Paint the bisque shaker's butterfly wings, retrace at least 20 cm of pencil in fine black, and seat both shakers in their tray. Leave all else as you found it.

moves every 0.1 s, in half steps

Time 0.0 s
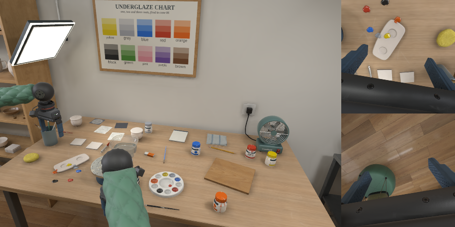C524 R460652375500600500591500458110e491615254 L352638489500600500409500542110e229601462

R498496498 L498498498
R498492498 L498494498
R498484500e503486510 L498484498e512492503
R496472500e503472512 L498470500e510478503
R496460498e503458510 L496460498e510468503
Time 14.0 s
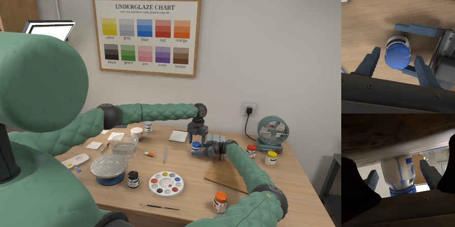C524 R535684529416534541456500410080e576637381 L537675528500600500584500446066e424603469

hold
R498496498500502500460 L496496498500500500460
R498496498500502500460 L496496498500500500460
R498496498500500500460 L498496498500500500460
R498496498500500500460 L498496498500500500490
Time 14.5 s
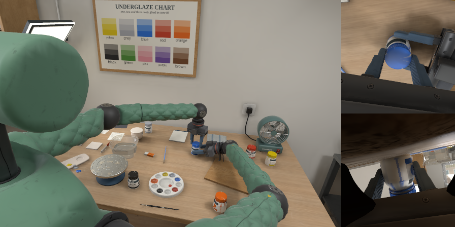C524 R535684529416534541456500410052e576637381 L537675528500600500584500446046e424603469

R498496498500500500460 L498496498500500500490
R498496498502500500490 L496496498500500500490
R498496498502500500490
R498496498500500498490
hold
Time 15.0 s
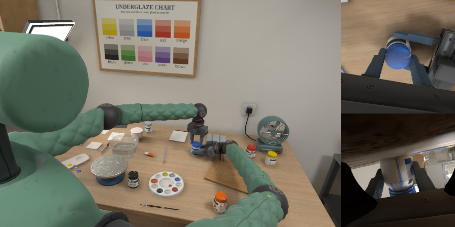C524 R535684529416535541456500410052e576637381 L537675528500600500584500446046e424603469

hold
hold
hold
L498496498500484500500
L498496498500466500500
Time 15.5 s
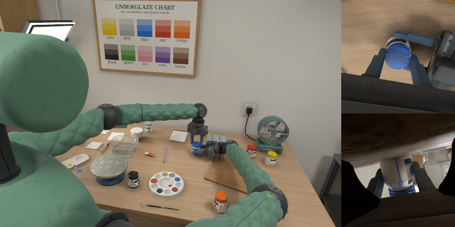C524 R535684529415535540457500410052e576637381 L537675528500600500588500452046e424603469

L496496498500450500500e529510489
L496496498500436500500
L496496498500414500500
L496496498500400500500e529512489
L496496498500392502500
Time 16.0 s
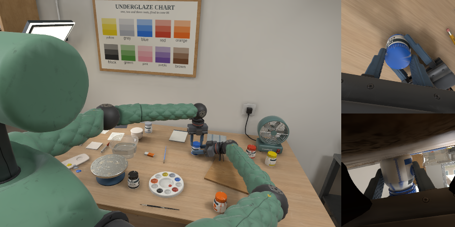C524 R535684529416535541456500410052e576637381 L537674528501600500597499523046e424603469

L496496498500390502500
L496496498500392500500e529512489
L496496498500392500500
L496496498500392502500
L496496498500394502500e531512486
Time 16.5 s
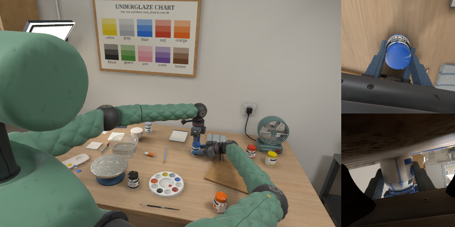C524 R535684529416534541456500410052e576637381 L537674528500600500532500595046e424604469

L496496498500394500500
L496496498500392500500e529510489
L496496498498392500500
L496496498498392500500
L496496498500394502500e531510486
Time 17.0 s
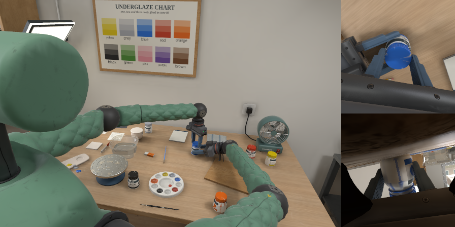C524 R535684529416535541456500410052e576637381 L537674528501600500436500577046e424605469

L496496498500394502500
L496496498500394500500
L496496498500392500500e529510489
L496496498498394500500
L496496498500390500500
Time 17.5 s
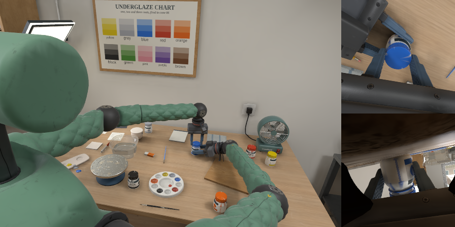C524 R535684529416535541456500410052e576637381 L537674528500600500401500488046e424605469

L496496498500392500500e529512489
L496496498498392500500
L496496498500390500500
L496496498500394500500e529512489
L496496498500412500500
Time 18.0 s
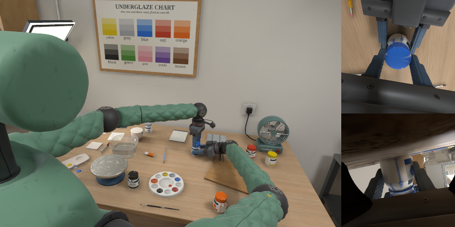C524 R535684529416535541456500410052e576637381 L537674528500600500455500410046e424606469

L498496498500432500500
L498492498500460500500
L496486498
L496476498
L498470498
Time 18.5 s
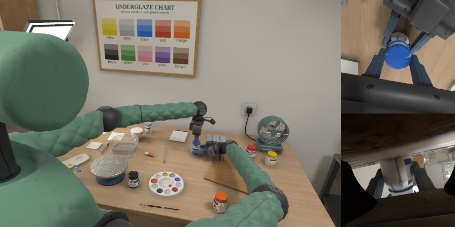C524 R535684529416535541456500410052e576637381 L537671528500600500479500402046e424606469

L498478498
hold
L498496498
hold
hold
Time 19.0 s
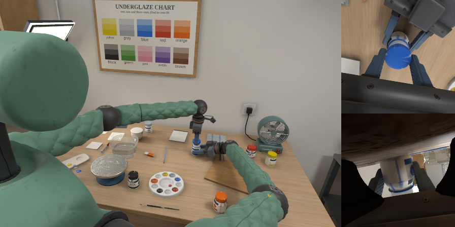C524 R535684529416535541456500410052e576637381 L537669528500600500478500402046e424605469

hold
L498494496
hold
hold
L498496498
